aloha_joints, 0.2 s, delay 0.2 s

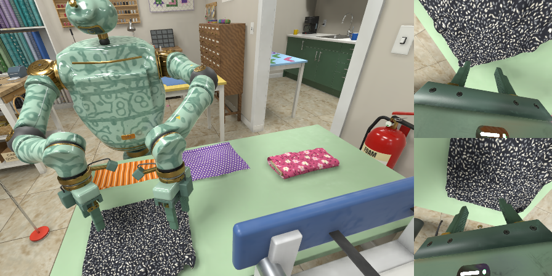R joints 71 6 -55 68 90 -126 -37, 593 -61 883, 11 -1 -99, 79 61 8, 70. L joints 99 19 -106 58 115 -82 -60, 656 169 889, 17 1 -99, -82 56 -13, 55. Torso joints 290. Base. Camera 1028 171 1338, -84 19 -51, 25 97 -5
[1.727, 0.334, -1.850, 1.020, 2.001, -1.426, -1.044, 0.50, 1.236, 0.108, -0.952, 1.184, 1.567, -2.194, -0.643, 0.64, 0.290, 0.000, 0.000, 0.000]

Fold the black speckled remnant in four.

[1.741, 0.328, -1.885, 1.019, 2.093, -1.479, -0.790, 0.50, 1.276, 0.070, -0.936, 1.044, 1.578, -2.184, -0.435, 0.64, 0.289, 0.000, 0.000, 0.000]
